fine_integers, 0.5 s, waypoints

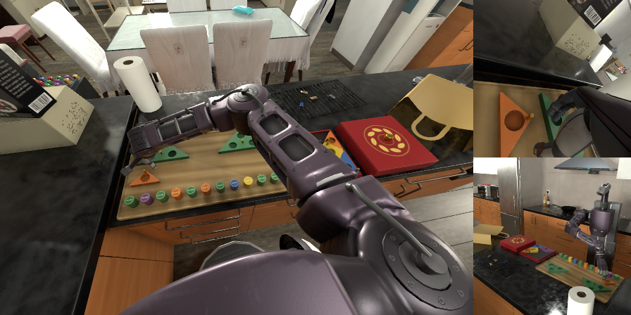R 504 172 67, 0 -1 -100, 81 59 -1, 41, tips 13 13 105, 20 66 106, 5 66 106, -8 34 55, -18 33 50. Base. Head -19 56. Camera 119 -23 545, 53 -18 -83, -32 -95 0
50357,17206,6658,14172,28008,-121,4058,1270,1259,10469,1980,6554,10561,533,6598,10578,-844,3398,5534,-1821,3304,4977,0,0,0,-3250,9704

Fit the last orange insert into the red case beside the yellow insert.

49509,21670,6081,14210,28015,-20,4076,1285,1266,10466,1979,6592,10560,530,6604,10575,-846,3406,5502,-1801,3305,4979,-11,-9,0,-3247,9704
